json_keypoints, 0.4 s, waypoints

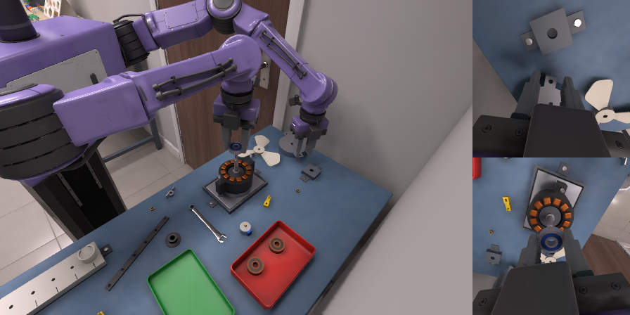R 461 133 160, 0 0 -100, -99 -14 0, 35. L 608 324 43, 0 0 -100, -79 -61 0, 32. Base. Camera 646 -289 544, -29 67 -68, 91 41 1
{"right": {"points": [461.2, 132.8, 280.2, 488.4, 137.2, 160.2, 434.2, 129.6, 160.2]}, "left": {"points": [607.2, 324.5, 162.9, 587.0, 308.4, 42.9, 628.2, 339.8, 42.9]}, "base": [0.0, 0.0, 0.000]}

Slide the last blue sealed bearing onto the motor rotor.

{"right": {"points": [463.2, 132.0, 274.5, 473.3, 134.0, 154.5, 453.5, 131.2, 154.5]}, "left": {"points": [607.2, 324.3, 163.0, 587.0, 308.2, 43.0, 628.2, 339.7, 43.1]}}
